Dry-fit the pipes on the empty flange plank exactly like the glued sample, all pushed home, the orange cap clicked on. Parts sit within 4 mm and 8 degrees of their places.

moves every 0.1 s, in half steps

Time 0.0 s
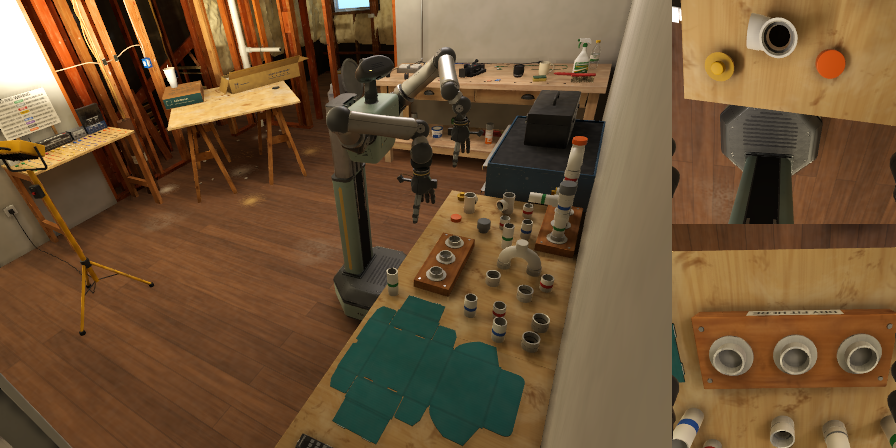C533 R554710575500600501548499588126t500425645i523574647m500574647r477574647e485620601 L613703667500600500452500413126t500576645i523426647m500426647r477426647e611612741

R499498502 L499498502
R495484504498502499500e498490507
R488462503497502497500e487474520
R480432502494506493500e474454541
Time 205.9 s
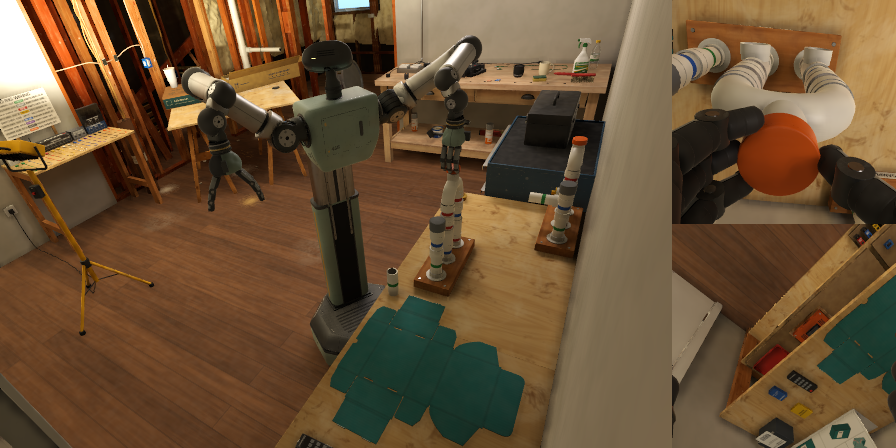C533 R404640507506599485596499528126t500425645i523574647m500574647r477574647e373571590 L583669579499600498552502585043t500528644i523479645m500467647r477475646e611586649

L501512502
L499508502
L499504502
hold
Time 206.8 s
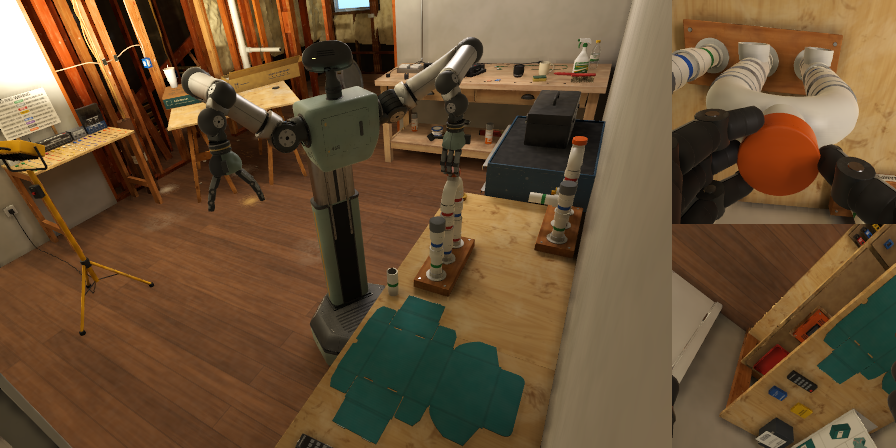C533 R404640507506599485596499528126t500425645i523574647m500574647r477574647e373571590 L583672579499600498552502585043t500528644i523479645m500467647r477475646e612588648

L501510502
L499510504
L499510504
L501514504
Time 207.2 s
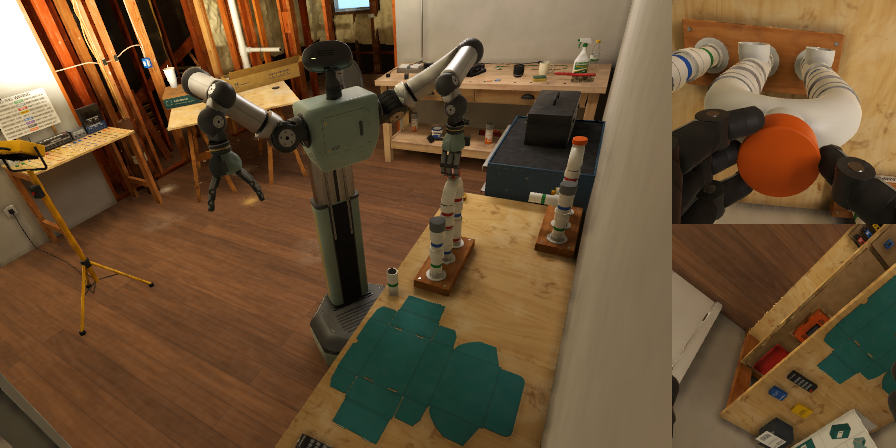C533 R404640507506599485596499528126t500425645i523574647m500574647r477574647e373571590 L583674579499600497552503585043t500528644i523480645m500467647r477475646e612588648

L501518504
L501520504
L503524503t500476491m500518496r500511497
L502500501500500500500
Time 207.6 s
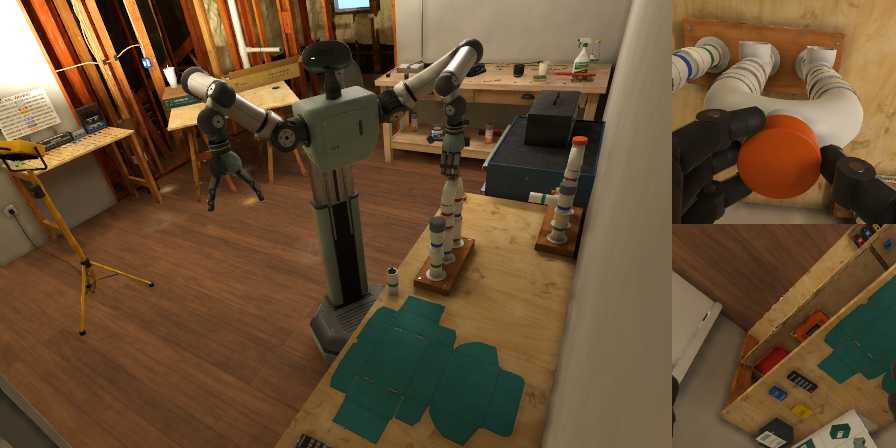C533 R403640507506599485596498528126t500425645i523574647m500574647r477574647e373571589 L583674579499600497552503585043t500528644i523480644m500468646r477475646e613589648

hold
hold
hold
hold
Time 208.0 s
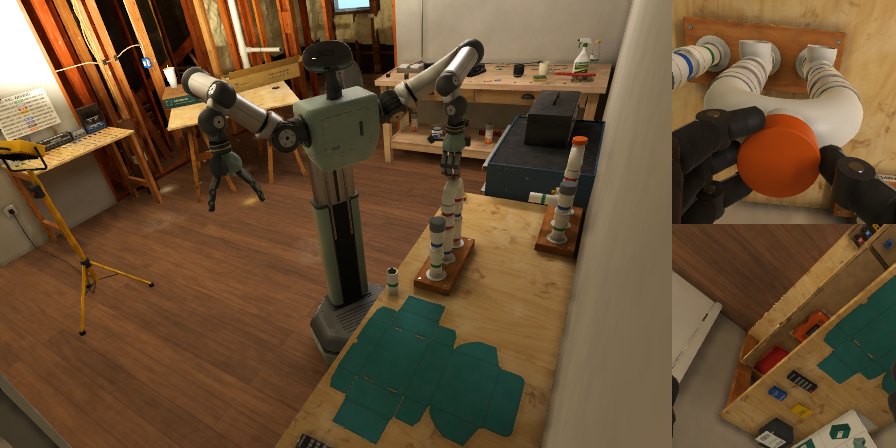C533 R404640507506599485596499528126t500425645i523574647m500574647r477574647e373571589 L583674579499600497552503585043t500528644i523480645m500467647r477475646e613589648

L499502504502500499500
hold
hold
L501500502500500500500
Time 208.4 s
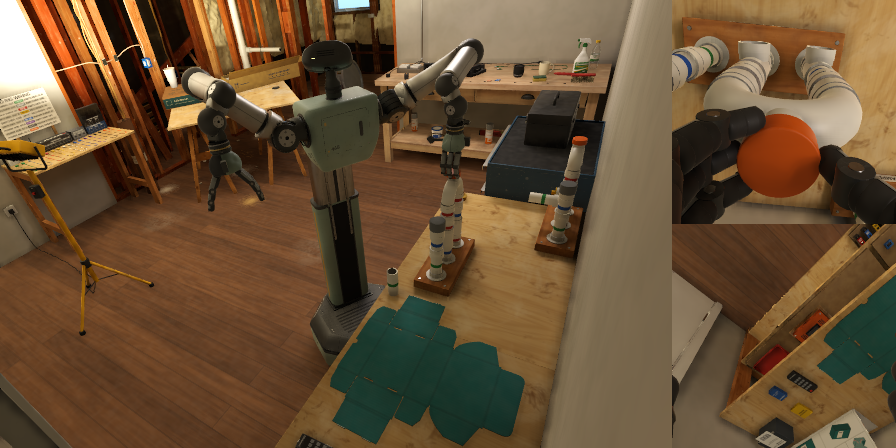C533 R404640507506599485596499528126t500425645i523574647m500574647r477574647e373571589 L583674579499600497552503585043t500528644i523480645m500467647r477475646e613589648

hold
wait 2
L501498502500500500500
hold
hold
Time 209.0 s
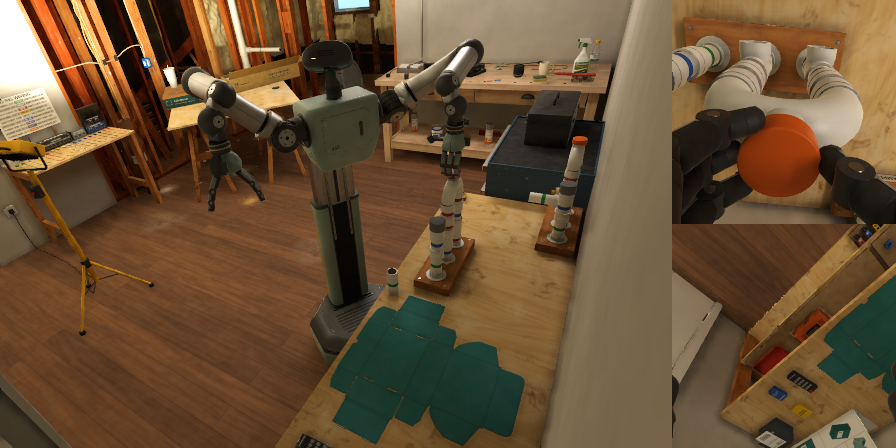C533 R404640507506599485596499528126t500425645i523574647m500574647r477574647e373571589 L583674579499600497552503585043t500528644i523480645m500467647r477475646e613589648

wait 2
Lt500488497i500503499m500510499r500506499
Lt500501500i500501500m500501500r500501500
Li500499500m500499500r500499500
hold
Lt500500499i500498500m500499500r500499500
Lm500499500r500499500
Lt500504500i500494500m500495500r500494500
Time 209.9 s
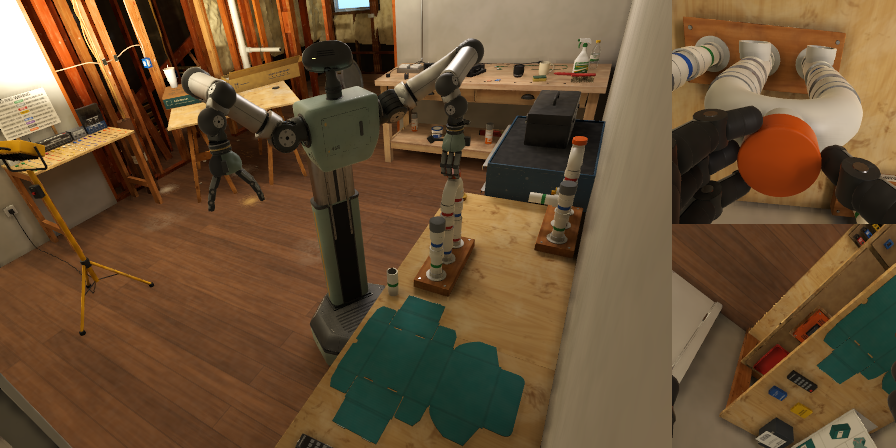C533 R404640507506599485596499528126t500425645i523574647m500574647r477574647e373571590 L583674579499600497552503585048t500531644i523478645m500465647r477473646e613589648

Lt500507501i500486501m500494500r500490500
Lt500507501i500486501m500496500
Lt500504501i500491501m500499500r500495500
Lm500501500
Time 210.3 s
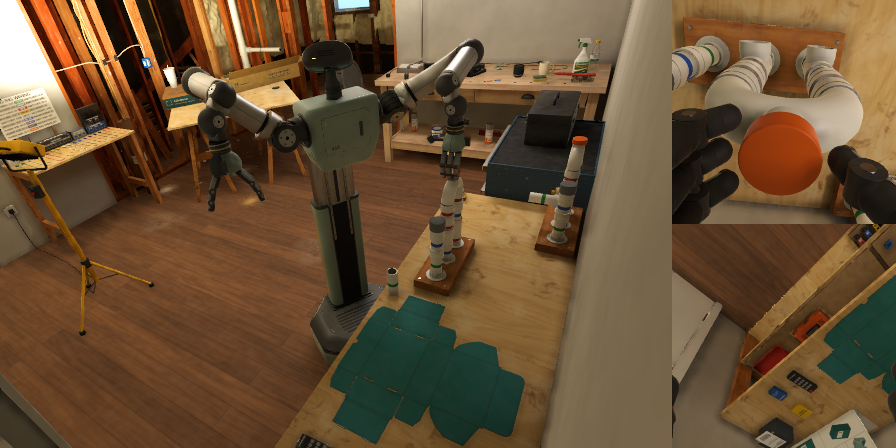C533 R404640507506599485596499528126t500425645i523574647m500574647r477574647e373571590 L583674579499600497552503585058t500536645i523466646m500461647r477465646e613589648

Lm500502500
L503486503502500499500t500504500i500496501m500498500r500496501
L508462506502500501500t500505500i500494501m500497500r500495501
L538450510502500501500t500498500i500502500m500503500r500502500e488474522
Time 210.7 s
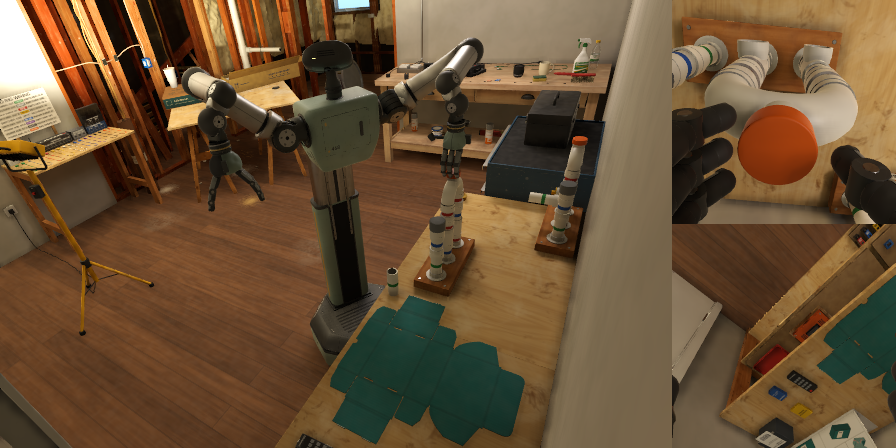C533 R404640507506599485596499528126t500425645i523574647m500574647r477574647e373571590 L584670579499600498553502585061t500539645i523462647m500460647r477462647e612588648

L585456515504500499500i500503500m500502500r500502500e488476532
L615486517504500499500t500488498i500508499m500507499r500507499e501498525
L618528518504500499500t500498500i500501500m500502500r500502500e514522513
L591558513503500497500t500498500i500501500
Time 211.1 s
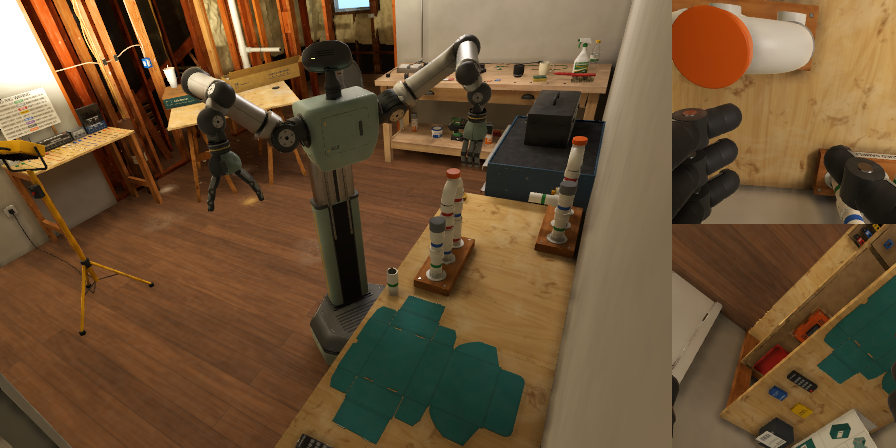C533 R403640507506599485596498528126t500425645i523574647m500574647r477574647e373571590 L605668582499600501553500585051t500533644i523467646m500465646r477466646e612587654

L548566509t500503500m500501500r500501500
L518558512t500502500m500502500r500501500
L510550522
L519558538
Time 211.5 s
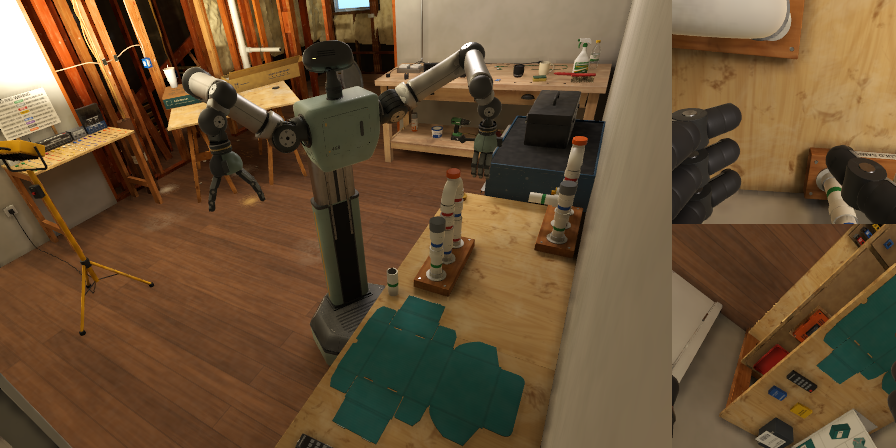C533 R404640507506599485596499528126t500425645i523574647m500574647r477574647e373571590 L613681585500600502553499585052t500535645i523466647m500465647r477466647e616594656

L532578553500500500500
L541596563
L546604566
L544602566
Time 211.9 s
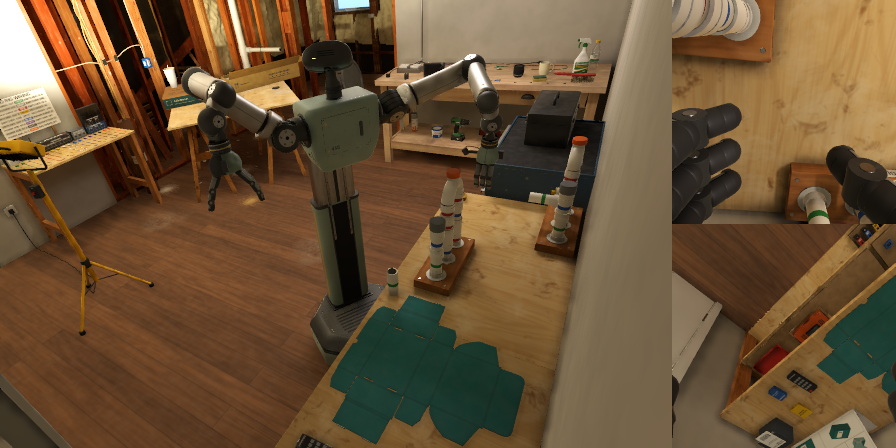C533 R404640507506599485596499528126t500425645i523574647m500574647r477574647e373571590 L619697595499600502553499585052t500535645i523466647m500466647r477466647e622609666

L542602567e514602556
L540604568e507602554
L540602568e498578552
L539602572e493558550
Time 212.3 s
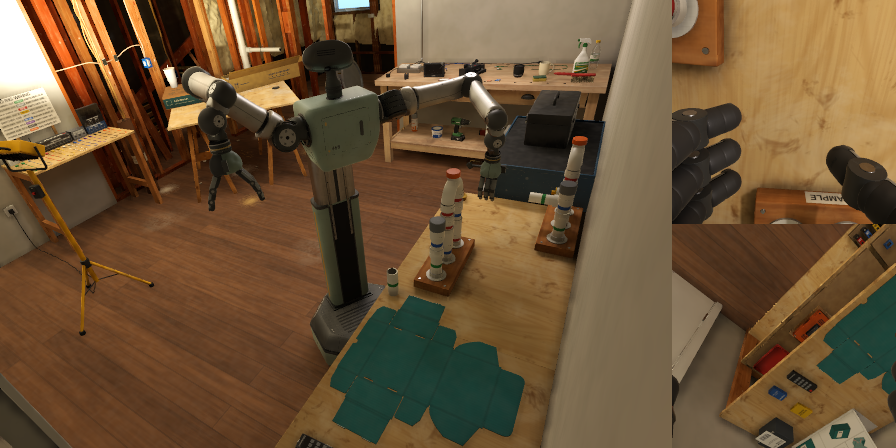C533 R404640507506599485596499528126t500425645i523574647m500574647r477574647e373571590 L629723611499600502552499585052t500535645i523466647m500466647r477466647e623629678

L536600575e487546549
L527592586e482538555
Re499498496 L516578599e477524565
L503562612e470514575
